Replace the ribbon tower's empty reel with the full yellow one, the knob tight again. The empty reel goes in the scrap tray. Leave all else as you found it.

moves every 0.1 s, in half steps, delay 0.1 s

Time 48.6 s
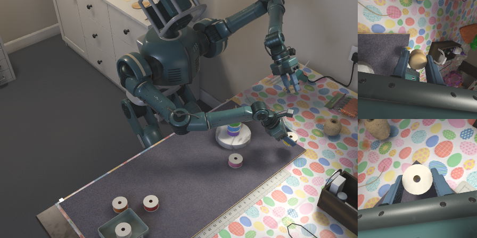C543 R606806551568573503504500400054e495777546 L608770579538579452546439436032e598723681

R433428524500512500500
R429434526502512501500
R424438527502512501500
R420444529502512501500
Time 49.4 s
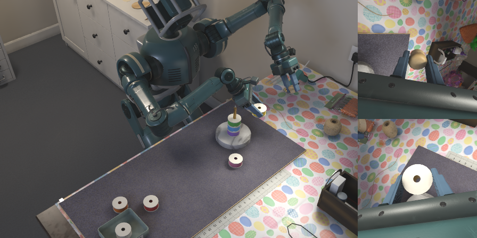C543 R572779563568573489483500401054e476765531 L608770579538579452546439436032e598723681

R415464531502512501500
R422480528502510501500
R436498524500508503500
R461512515500506503500
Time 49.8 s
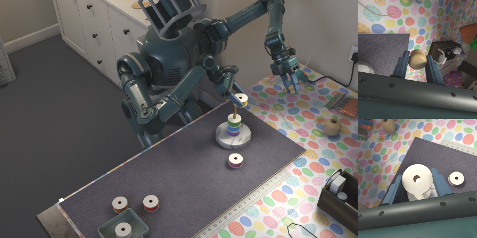C543 R554772569566573483475500403054e469760529 L608770579538579452546439436032e598723681

R484520508500504500500
R496516502
hold
hold
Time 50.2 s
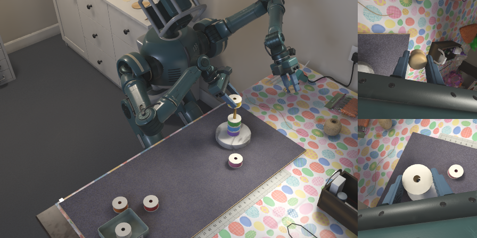C543 R550775571566573481473500404054e468760528 L608770579538579452546439436032e598723681

R506506502
R510514503
R508522503
R503530502
R500536500
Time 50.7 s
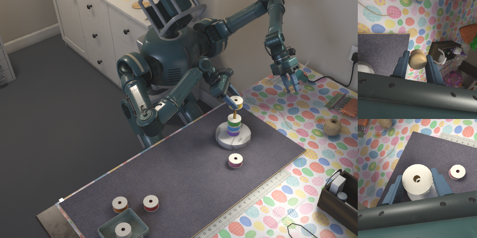C543 R552778571565573481473500404054e468762528 L608770579538579452546439436032e598722681

R500542500
R500550500
R500554500
R500544500
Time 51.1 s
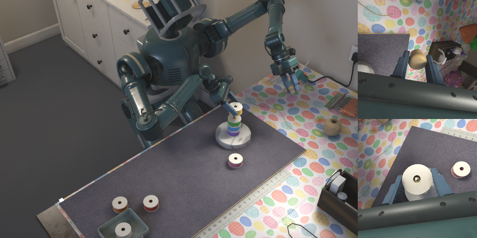C543 R552787571566573482473500404054e467768528 L608770579538579452546439436032e598722681

R500530500
R500514500
hold
hold
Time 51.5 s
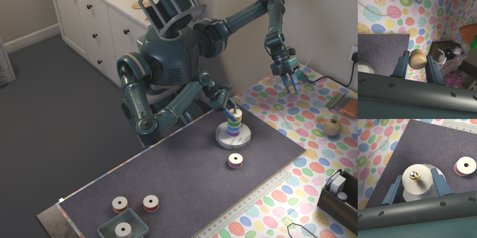C543 R552794571566573482473500404054e466772528 L608770579538579452546439436032e598723681

R500498500500500500522
R500496500
R500488500
R500476500
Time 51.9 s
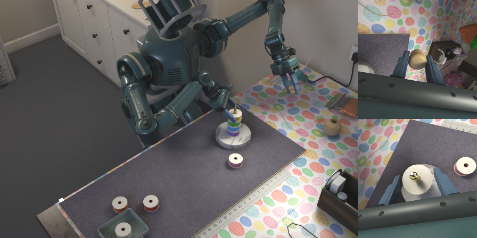C543 R552794571566573482473500404069e466772528 L608770579538579452546439436032e598723681

R500454497500504503500
R498436493500508503500
R499426482502510504500
R499428469502510504500
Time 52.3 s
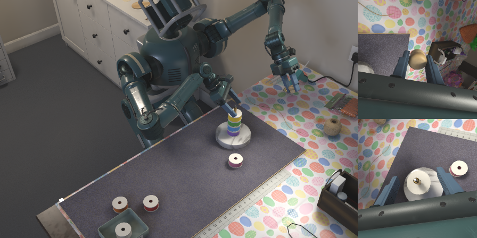C543 R552783570564574479469500405076e468766528 L608770579538579452546439436032e598722681

R499454449500510503500
R500490432500510503500
R500524422503510502500
R498548418502512504500
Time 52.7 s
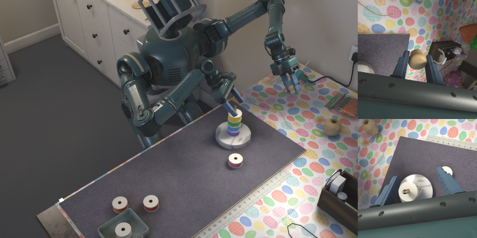C543 R552775557560576475462500408076e466761528 L608770579538579452546439436032e598723681

R498564418502514504500
R499570426502514504500
R498578438500512503500
R498584448500512503500
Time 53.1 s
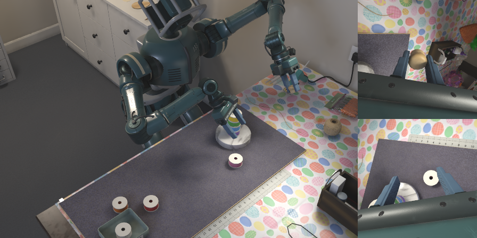C543 R551790540555578471453501412076e458769526 L608770579538579452546439436032e598723681

R500582464502512504500
R499572479500510503500
R499550492499506502500
R498530496500504503500
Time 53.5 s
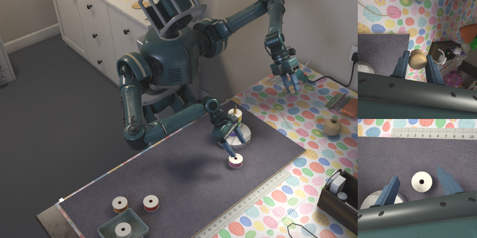C543 R551807534551580468446500416076e454777526 L608770579538579452546439436032e598723681

R500514500
hold
hold
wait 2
R500510500e496500499
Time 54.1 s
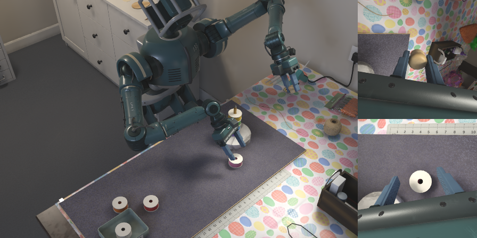C543 R551809533550580467445500416076e454779527 L608770579538579452546439436032e598723681

R500526500500500497500e494504501
R498544499e490518503
R498554499
R500548500
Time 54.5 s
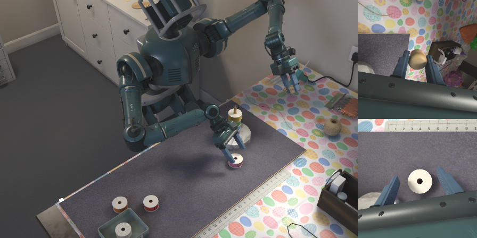C543 R551815533551580467445500416076e453780527 L608770579538579452546439436032e598723681

R500532500500500500472
R500518500
hold
R500502500
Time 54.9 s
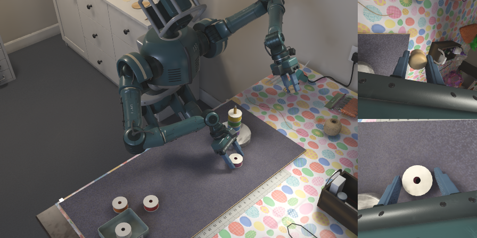C543 R551822533550580467445500416062e452784528 L608770579538579452546439436032e598723681

hold
hold
R500490500500500500494
R500478500
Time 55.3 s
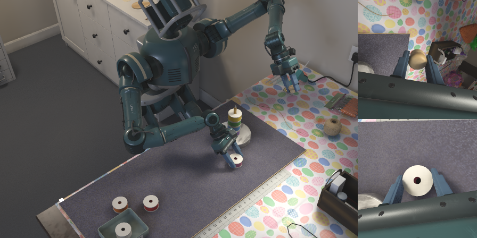C543 R551822533550580467445500416053e452784528 L608770579538579452546439436032e598723681

R500454503500496500500
R502434507500492500500
R502418514500490500500
R500408523500488500500
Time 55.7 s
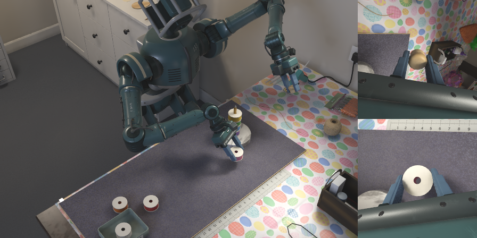C543 R551811534552580469449500414053e453780527 L608770579538579452546439436032e598723681

R501404534500488500500
R502410542500488500500e518450496
R501416551500488500500
R501420561500488500500
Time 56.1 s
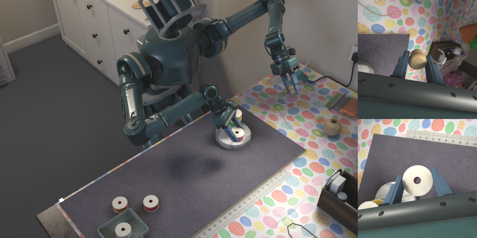C543 R551791542554580474457500410053e456770526 L608770579538579452546439436032e598722681

R502428570500488500500
R502434575500488500500
R501444577500488500500
R501456574500488500500
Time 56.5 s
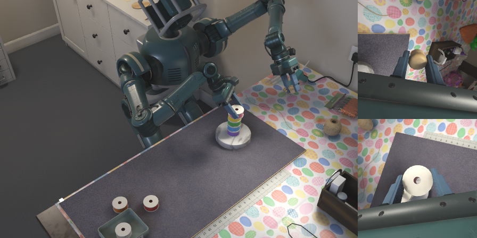C543 R551775558557580479465500406053e464761527 L608770579538579452546439436032e598722681

R501482561502492501500
R501508544502494501500
R502522524501494498500
R501522508
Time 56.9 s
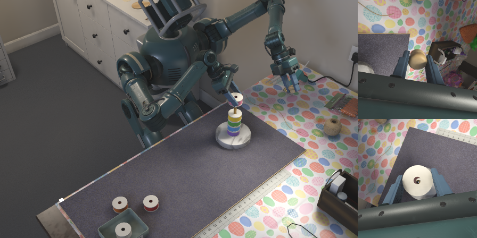C543 R552773570557580483471500404053e472757530 L608770579538579452546439436032e598722681

R499514502500498500500
hold
hold
hold
R503508500
